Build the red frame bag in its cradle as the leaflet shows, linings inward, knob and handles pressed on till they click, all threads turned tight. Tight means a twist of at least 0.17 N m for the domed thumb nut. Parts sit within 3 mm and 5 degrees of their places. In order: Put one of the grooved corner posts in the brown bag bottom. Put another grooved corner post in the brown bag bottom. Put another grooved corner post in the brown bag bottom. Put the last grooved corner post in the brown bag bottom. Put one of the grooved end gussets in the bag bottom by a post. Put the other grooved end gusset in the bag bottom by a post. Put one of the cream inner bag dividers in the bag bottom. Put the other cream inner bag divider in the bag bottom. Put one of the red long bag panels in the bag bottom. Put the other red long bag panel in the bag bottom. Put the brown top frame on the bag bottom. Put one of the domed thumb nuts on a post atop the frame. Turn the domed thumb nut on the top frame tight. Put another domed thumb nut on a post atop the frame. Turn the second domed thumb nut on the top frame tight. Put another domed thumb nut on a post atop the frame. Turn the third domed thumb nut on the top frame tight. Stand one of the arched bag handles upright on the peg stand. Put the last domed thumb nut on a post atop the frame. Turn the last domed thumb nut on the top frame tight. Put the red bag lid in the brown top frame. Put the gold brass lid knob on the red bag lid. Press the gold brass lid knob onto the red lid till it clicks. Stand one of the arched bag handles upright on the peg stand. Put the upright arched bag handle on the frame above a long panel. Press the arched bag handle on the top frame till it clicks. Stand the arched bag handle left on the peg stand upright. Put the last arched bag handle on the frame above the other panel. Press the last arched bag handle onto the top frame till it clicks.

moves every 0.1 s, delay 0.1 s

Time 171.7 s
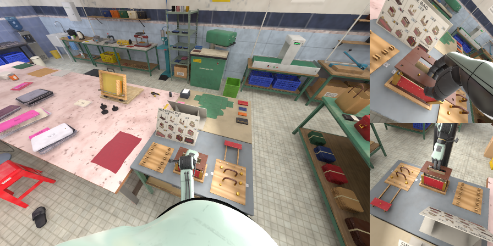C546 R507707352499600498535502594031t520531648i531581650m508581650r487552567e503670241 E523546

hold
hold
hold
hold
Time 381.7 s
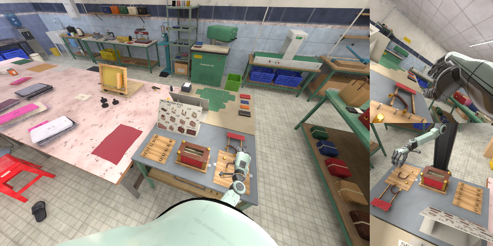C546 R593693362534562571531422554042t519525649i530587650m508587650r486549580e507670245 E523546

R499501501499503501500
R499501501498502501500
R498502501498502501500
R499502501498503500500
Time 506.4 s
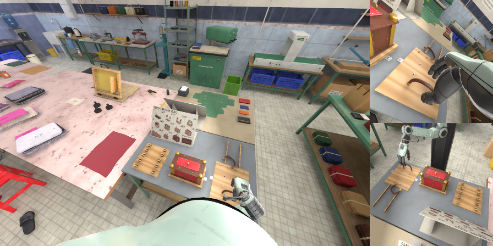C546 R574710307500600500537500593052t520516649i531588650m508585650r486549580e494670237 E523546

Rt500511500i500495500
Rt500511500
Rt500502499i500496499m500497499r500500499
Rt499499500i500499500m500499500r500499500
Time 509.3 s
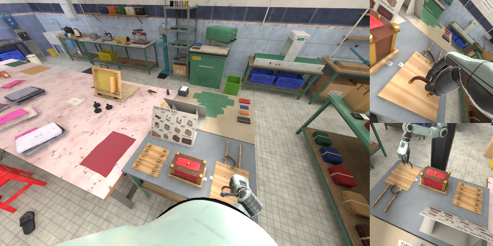C546 R568700312501600500538500593007t520541649i531568650m508567651r486549576e494670236 E523546

R466462527500499501500r500500497
R464464528r500501497
R464467529
R463471530m500492497r500501497
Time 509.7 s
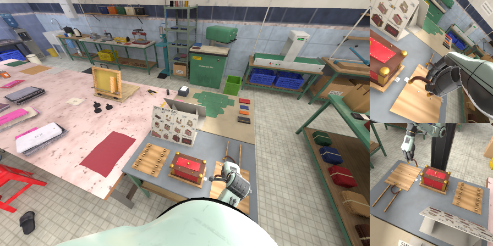C546 R553683323501600499537500593007t520541649i531568650m508567651r486549572e500670238 E523546

R461475530500499501500
R460480531t500512496m499492496r500501497
R460484531
R458490533500499501500
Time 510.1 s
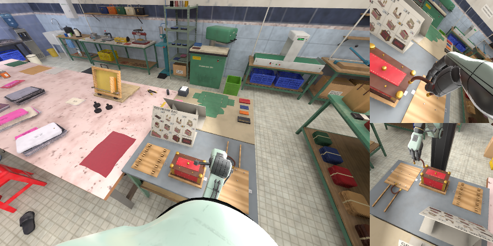C546 R536673337501600499537500593007t520541649i530568650m508566651r486551569e505670248 E523546

R456495534m500493497r500501499
R456499534
R458501532501499500500
R468504525
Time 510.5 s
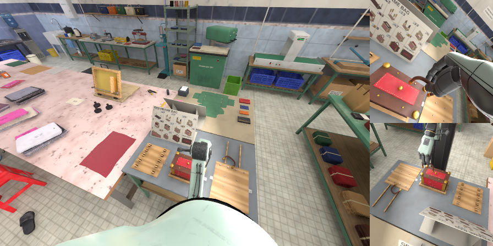C546 R517671352501600499536501593007t520541649i530568650m509566650r486552568e504669259 E523546

R480508516
R490510508
R497511502
R501509499
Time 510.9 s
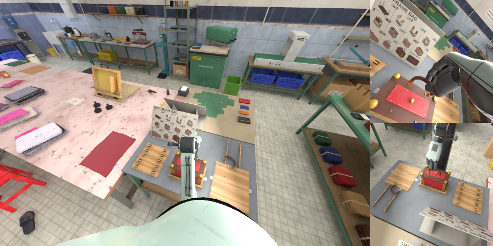C546 R509674358501600499535500594007t520541649i530568650m509566650r486552568e503669260 E523546

R501504499
hold
hold
hold
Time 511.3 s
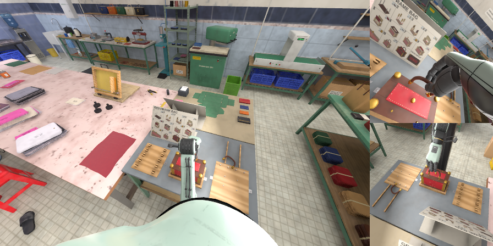C546 R509676358501600500535500594007t520541649i530568650m509566650r486552568e503669259 E523546

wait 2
R500500500500499500500
R500501501500498500500t499512497m499492496
hold
R500501500501499500500
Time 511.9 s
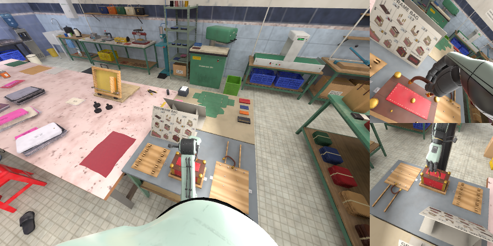C546 R509676358501600500534500594007t520541649i530568650m509566650r486552568e503669259 E523546

R500501500501498500500
R501502500501498500500
hold
R500501501501499500500
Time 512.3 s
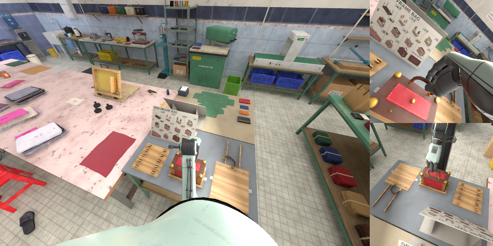C546 R509677359501600501532499595007t520540649i530568650m508566650r486552568e503669257 E523546

R500501501501498500500
R500502500500498500500
R500501500500498500500
R500501501
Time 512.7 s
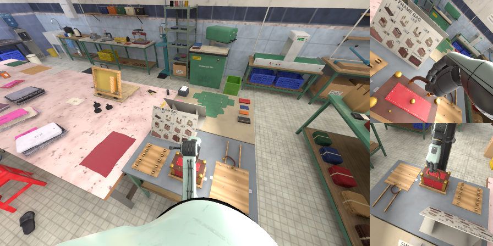C546 R509678359501600502529498596007t520540649i530568650m508566650r486552568e504669256 E523546

hold
hold
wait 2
R501499500
R501499500499500501500i500496499m499492496
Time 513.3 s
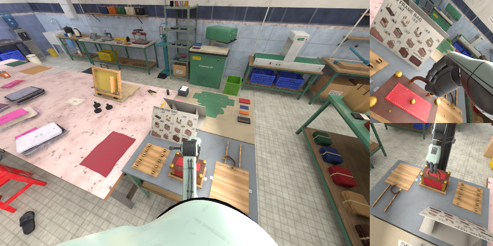C546 R509678359501600502529498596007t520540649i530568650m508566650r486552568e504669256 E523546

R500500501498500501500
hold
R500500500499500501500
hold
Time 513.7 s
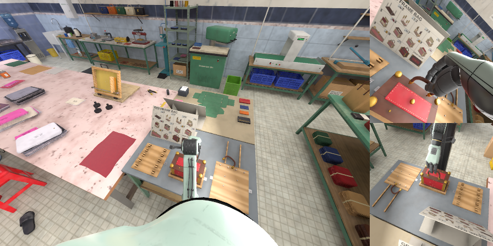C546 R509678359499600500529500596007t520540649i531568650m508566650r486552568e504669258 E523546

R500500500499500500500
R500500500
hold
hold
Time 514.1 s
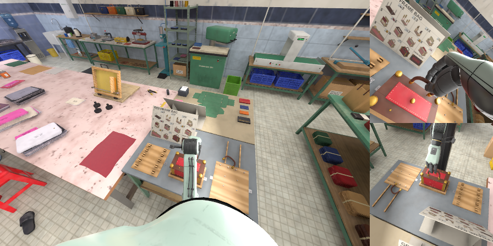C546 R509678359499600499529501596007t520540649i531568650m508566650r486552568e504669259 E523546

R500500500501500501500
hold
R501502499
R501504499500500501500
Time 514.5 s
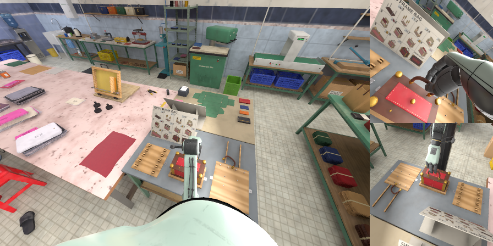C546 R509678359498600500529501596007t520540649i531568650m508566650r486552568e504669258 E523546

R500505500
R500505500
R500506500
R500506500
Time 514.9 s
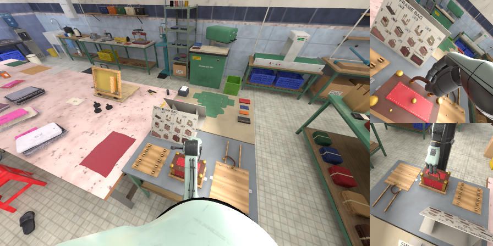C546 R510681359498600500528501596007t520540649i531568650m508566650r486552568e504669256 E523546

R499504500
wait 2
R500500500t499509498i499497499m499494497
R500499500t500503499i500499499m500498499
R500498500t500499500i500501500m500501500
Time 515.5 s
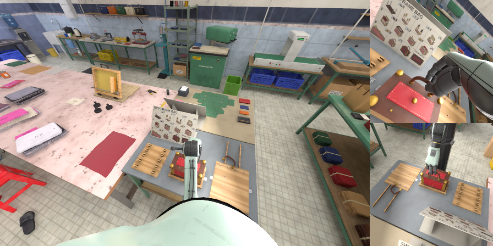C546 R509682359498600500528501596008t520540649i531568650m508566650r486552568e504669256 E523546

R500497500
R500495499i500501500m500501500
R499494498t500499500i500501500
R499494499t500497500i500503500m500503500
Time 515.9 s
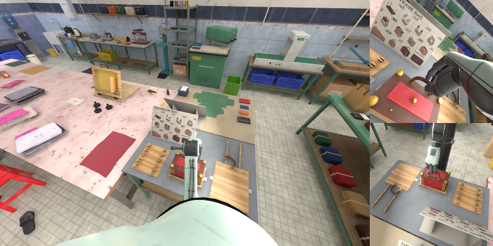C546 R509680359498600500529501596011t520538649i531569650m508568651r486552568e504669256 E523546

R500496500t500495499i500505500m500507499r500499503
R500498500t500498499r500499506
Rt500501500m500504500r500499506
Rr500499507
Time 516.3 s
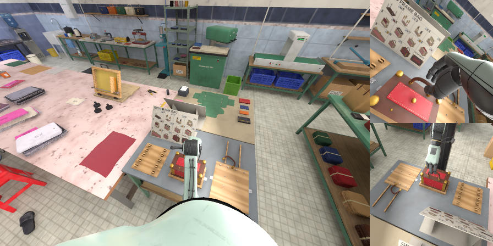C546 R509679359498600500529501596020t520535649i531574650m508574650r486551573e504669257 E523546

Rt499502500r500499505
Rt499503500i500498500m500498500r500498505
R500499500t499506500i500495500m500495500
Ri500495500m500494500r500499502
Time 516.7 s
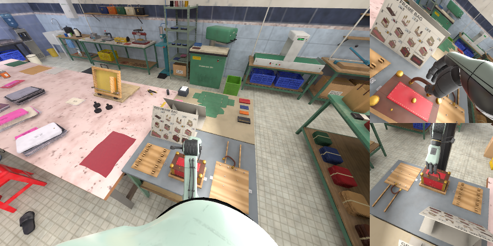C546 R509679359498600500529501596014t519539649i531572650m508573650r487549579e504669257 E523546

R500499500t500506500i499494500m500494500
R500498500t500506500i499494500m500494500
Rt500505500i500494500m500494500
R500498500t500505500i500494500m500495500
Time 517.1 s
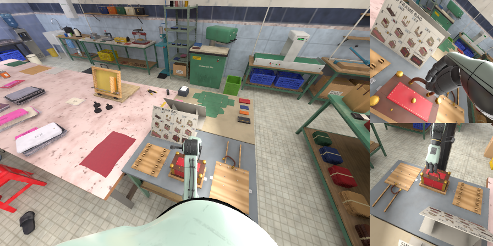C546 R509678359498600500529501596000t519546649i531565650m508565650r487548580e504669258 E523546

Rt501505499i500497499m500497499
R500501500t502516494i498492497m499492496r500500497
R500505500t502521492i497490496m499490495r500500496
R500507499t504530486i496485494m498485492
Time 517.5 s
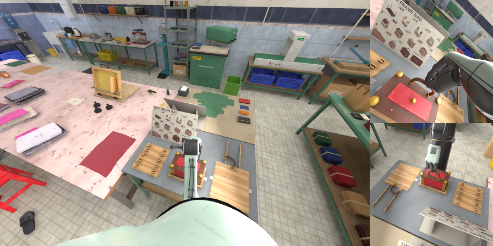C546 R509678359498600500528500596000t520552648i530562650m508561649r487548577e504669258 E523546

R500510498t503522491i497488495m499489495r500500496
R500514498t502516494i499491497m500492497
R501517498t503511496i499494498m501495498r500500497
R500520498t501506498i499497498m500497499r500501498
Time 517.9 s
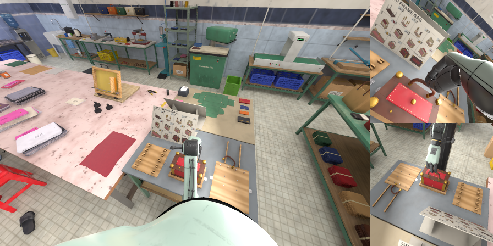C546 R509679360498600502528499596000t520552648i531561650m508561649r487548573e504669258 E523546

R500521498t500504499i499497499m500498500r500501500
Rr500501501
Rr500500502
hold
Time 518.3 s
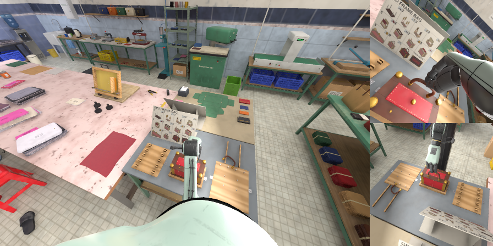C546 R509679360498600502529499596000t519550648i531561650m508561648r487549574e504669258 E523546

hold
R500514498t501504499i499499499m500499501r500500502
R500508498t500497499i501508501m500506501r500500503
R500505498t500488500i501512500m500513502r500499504
R500503498t500485501i501514501m500515502r500499504
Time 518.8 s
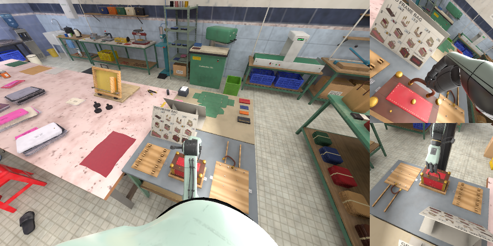C546 R509679359498600500529500596000t520550648i531565650m508563648r487549576e504669257 E523546

Rt500484501i499509499
R500501499
R500504500t500498500
R500506500i500501500
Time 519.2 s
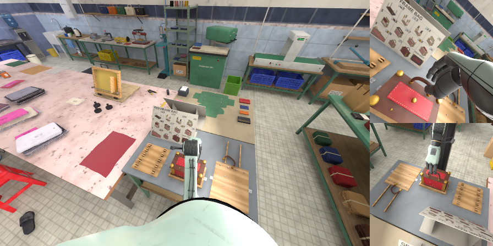C546 R509680359498600500529501596022t520535648i530576650m508576650r487548580e504669257 E523546

R500506500
R500505500t500501500
hold
hold
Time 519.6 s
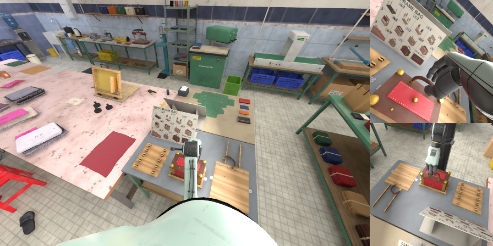C546 R509682359498600500529501596022t520535649i531576650m508576650r487548580e504669255 E523546

hold
Rt500503500i500498500m500496500
Rt500505500i500496500m500495500
Rm500495500
Rt500504500i500496500m500495500
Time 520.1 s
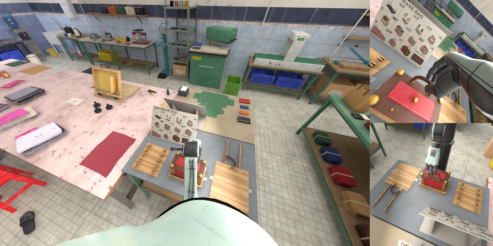C546 R509682359498600500529501596014t520540649i531573650m508572650r487548580e504669255 E523546

Rt500504500i500496500m500495500
Rt500504500i500496500m500495500
Rt499500500i499500500m500499499
Rt500504498i500499499m500498498r500500499
Rt501509497i499497498m500496497r500500497
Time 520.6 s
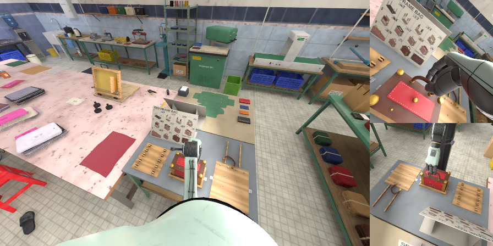C546 R509682359498600500528501596010t520541649i530571650m508569650r487548580e504669255 E523546

Rt501511496i500495498m500494497r500500496
Rt501510497
R500499500r500500496
R500498500
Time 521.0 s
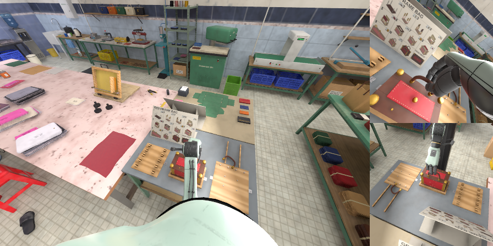C546 R509682359498600500529501596008t520543648i531570649m509569650r487548575e504669255 E523546

R500497500r500500497
Rr500501497
R500496500
Rr500501497
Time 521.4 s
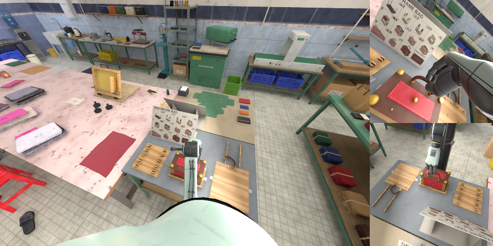C546 R509682358498600499529501596008t520543648i531570649m509569650r487549571e504669255 E523546

hold
Rr500501497
hold
hold
